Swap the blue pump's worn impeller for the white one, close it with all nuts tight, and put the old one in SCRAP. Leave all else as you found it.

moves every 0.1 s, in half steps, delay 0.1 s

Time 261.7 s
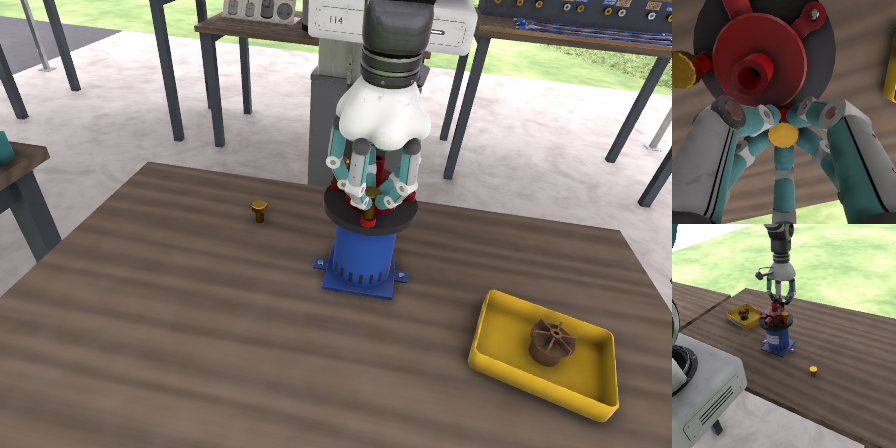C537 R516572359501600509491509401020t500481646i517494646m511514646r490514646l482494647e518446434

R498498504504606510500
R498498504504606510500
R498498504504606510500
R498498504502606510500
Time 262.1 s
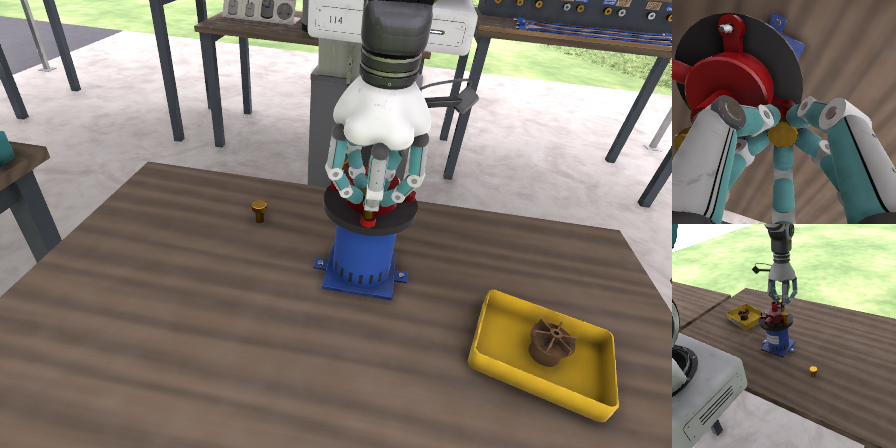C537 R516572359502600509429508430020t500481646i517494646m510514645r489514646l482493647e518446434

R498498504502606510500
R498496504504606510500
R498498504504608510500t500515491m489484490l522508486
R500498504502608510500
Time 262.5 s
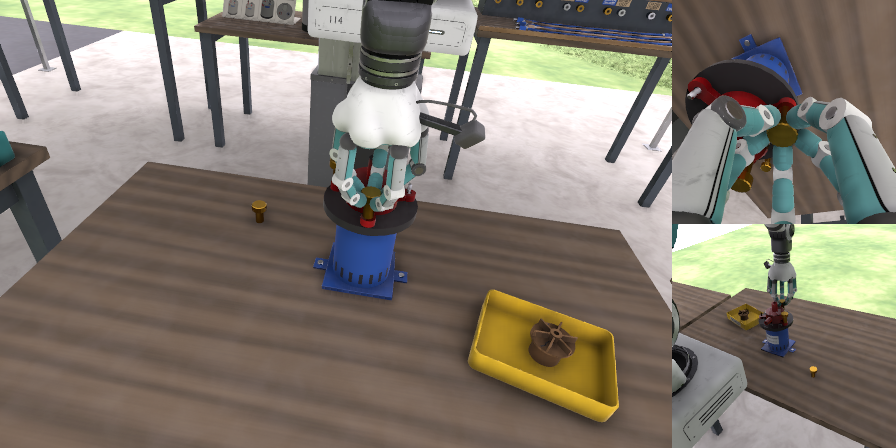C537 R516572359502600510400502503020t500481646i517494645m509514646r488514646l482493647e518446433

R500496504502606510500i482507489m490484490r512484489l522509486
R498498504502604510500
R498498504502602510500
R500498504502602510500
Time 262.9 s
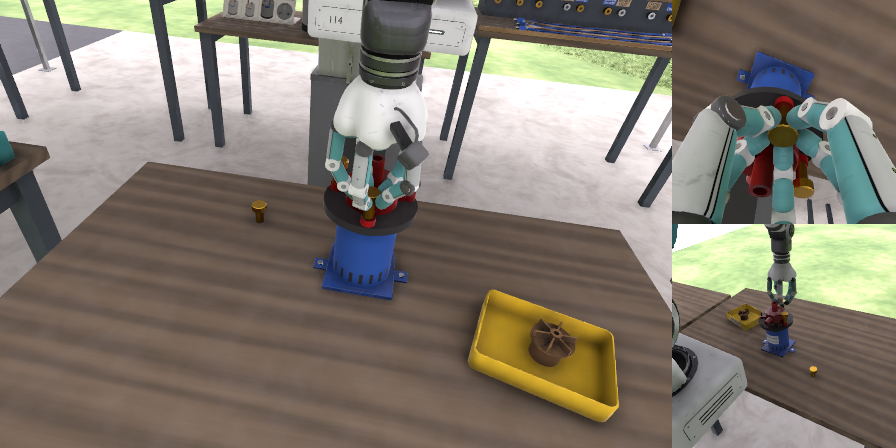C537 R516572359502600509432494573020t500482646i517495645m510515646r488515647l482493647e518446434

R500498504502600508500m490482488r512482487
R500498504502574506500
R498498504502534504500
hold
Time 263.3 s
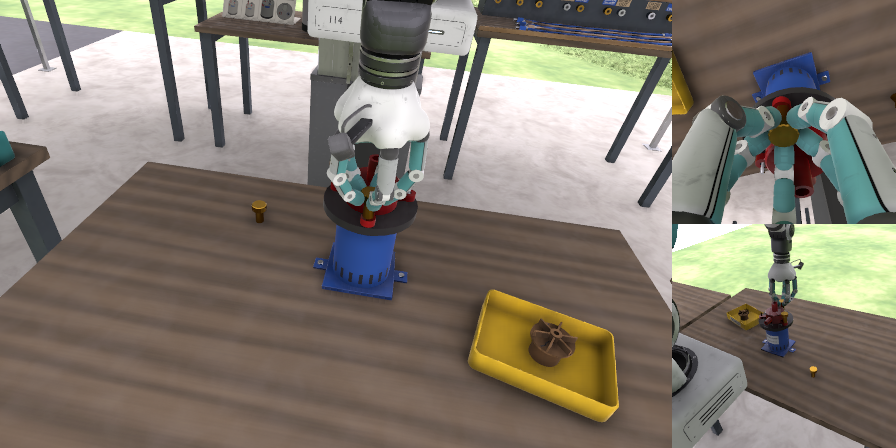C537 R516572359502600510488490599020t500482645i517494646m510515647r489515647l482494647e518446433

R500498504500500500500
hold
Rt500513493i482506490m489483489r510482488l520508487
R498496504t500506497i491503496m494492495r505491495l510504495
R498494504t500500499i499500500m499500500r500500501l500500501
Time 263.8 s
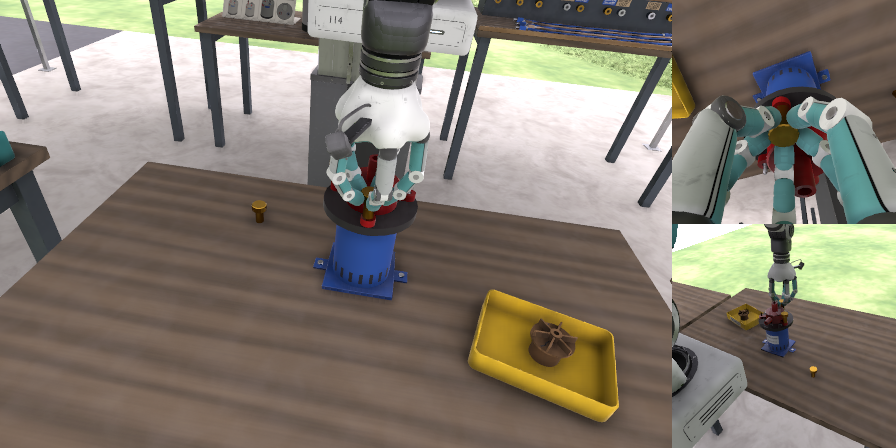C537 R516572359501600510489491599021t500482646i517494646m511515647r489515647l482494647e518446434

R498486502502494498500t500499500i501500500m500501500r500501500l499500500
R498476502502482496500r500501499
R498476502502454494500i500500499m501500500r500501499l500500499
R498486502500422492500t500499499i501500499m501501499r499501499l499500499
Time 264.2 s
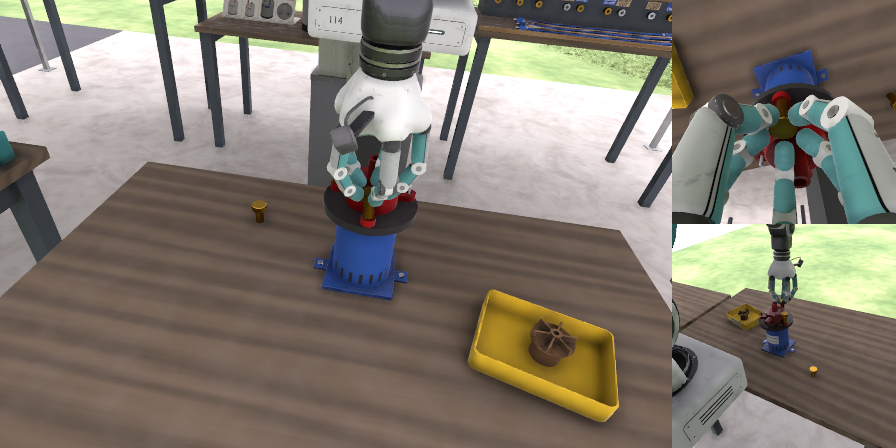C537 R516569360502599511472490595023t500480646i519494646m511516647r489516646l481493647e518445435

R500496500500402488500t500497500i503499500m503504500r497503500l496499500
R500498500498396488500t500496501i504499501l496499500
R498498502498396488500
R498498504498396488500m501501500
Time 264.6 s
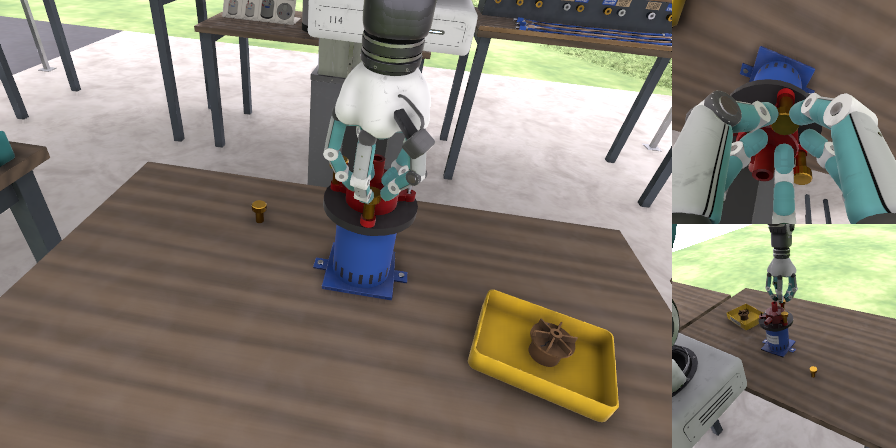C537 R516568359502599512413496549031t500477646i522493646m514519647r486519646l477492647e518445434

R498498502498396488500
R498498502498396488500
R498498502500396488500
R498498502500396488500
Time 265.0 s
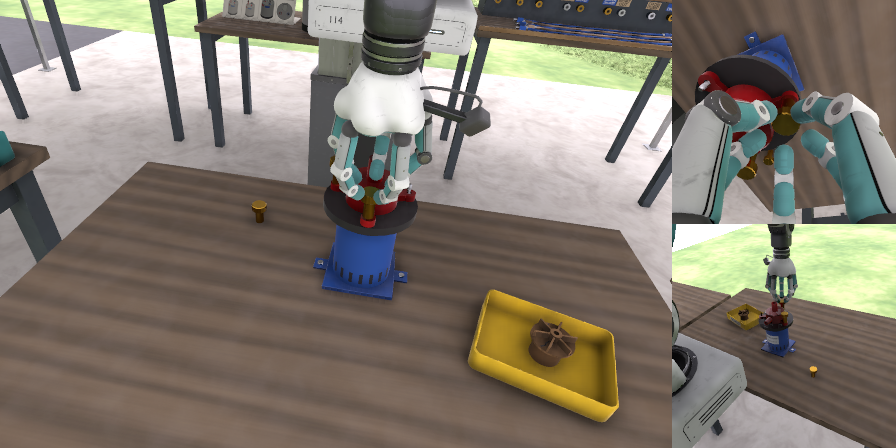C537 R516568359501599512404505473032t500477647i522493647m514520647r486519647l477492647e518445434

R498498502498396488500
R498498502497396486500
R498498502500396488500
R498498502498394488500
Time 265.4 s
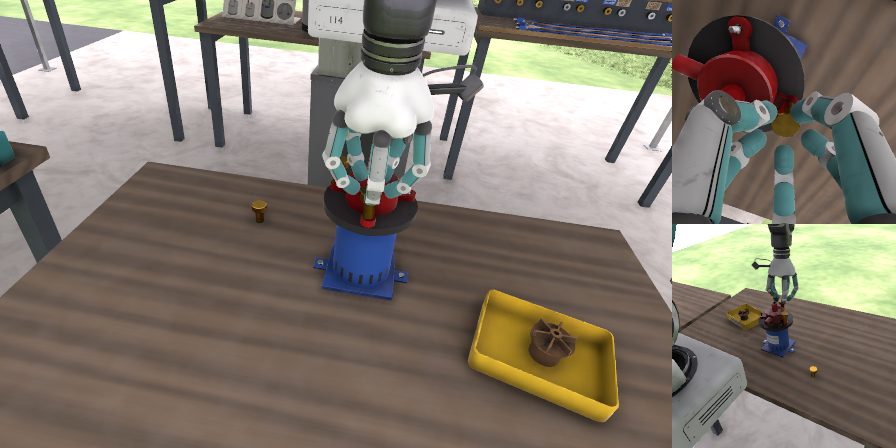C537 R516568359502599512443511418032t500477647i522493647m514520647r486519647l477492647e518445434

R500498504498394488500
R498498504498396488500
R498498502500396488500
R498498502500396488500
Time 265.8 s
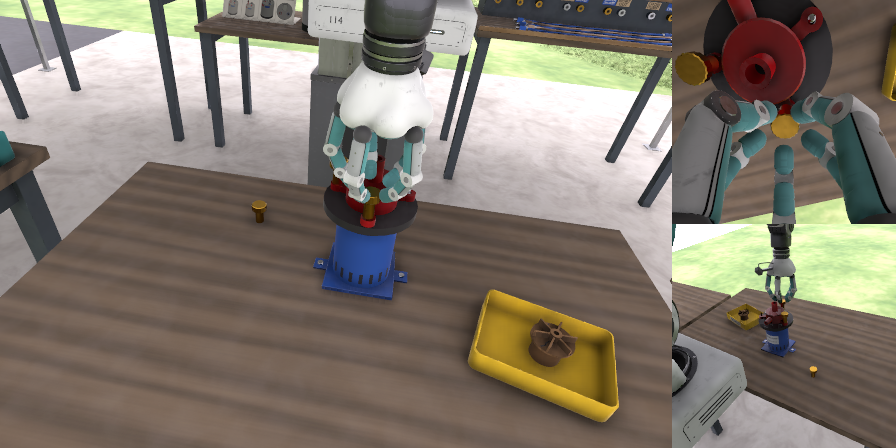C537 R516568360501599511519511402032t500477647i522493647m514520647r486519647l477492647e518445435

R498498502498396488500
R498498502498396488500
R498498502498396488500
R500498502498396488500
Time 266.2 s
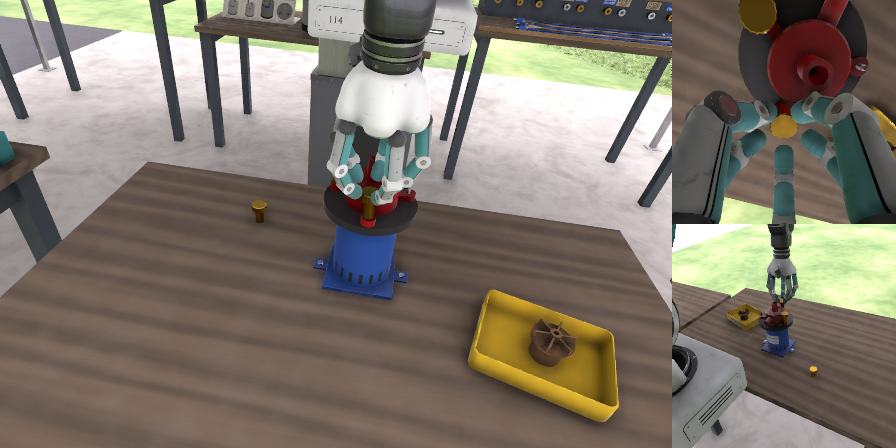C537 R516568359501599511588504453032t500477647i522493647m514520647r486519647l477492647e518445435

R498498502498396488500
R498498502498396488500
R498498504500396488500
R498498504500394488500
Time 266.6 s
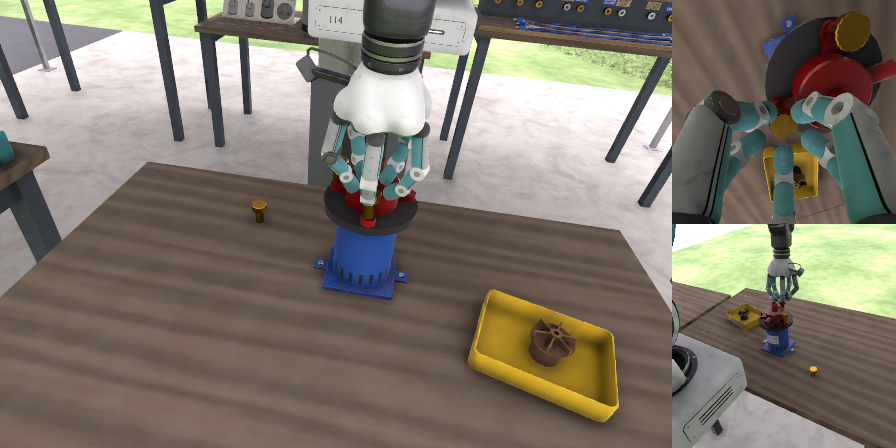C537 R516568359502599511595495530032t500477647i522493647m514520647r486519647l477492647e518445435

R498498502498394488500
R498498502498396488500
R498500502498402488500
R498508502498428490500
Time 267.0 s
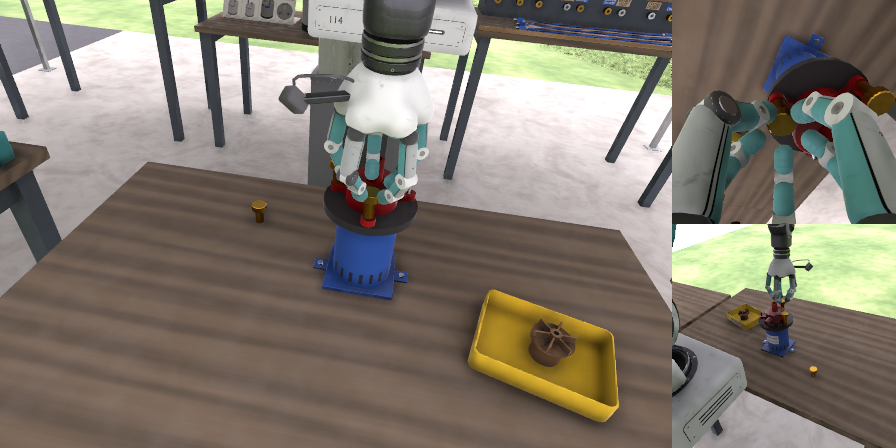C537 R516568359502599511554490583032t500477647i522493647m514520647r486519647l477492647e518445435

R498516502498460494500
R498516502500482498500
R500510502
R500504504
